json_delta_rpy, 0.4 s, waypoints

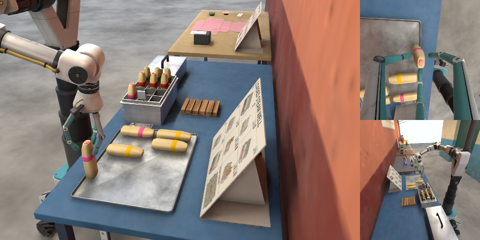R 448 -380 114, -16 -5 -99, -96 26 14, 52, tips 0 -33 200, 28 16 199, -28 16 199. Base. Camera 1107 -1009 689, -41 77 -49, 89 46 -1

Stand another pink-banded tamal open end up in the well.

{"arm": {"position": {"x": 0.4, "y": 0.3, "z": 0.1}, "rotation": {"roll": 0.0, "pitch": -0.1, "yaw": 0.1}, "grip": 0.13, "thumb": {"thumb_x": 0.0, "thumb_y": 17.2, "thumb_z": 0.0}, "index": {"index_x": -12.6, "index_y": -7.5, "index_z": 0.0}, "middle": {"middle_x": 12.7, "middle_y": -7.5, "middle_z": 0.0}}, "base": {"forward": 0.0, "left": 0.1, "turn_left": 0.0}}
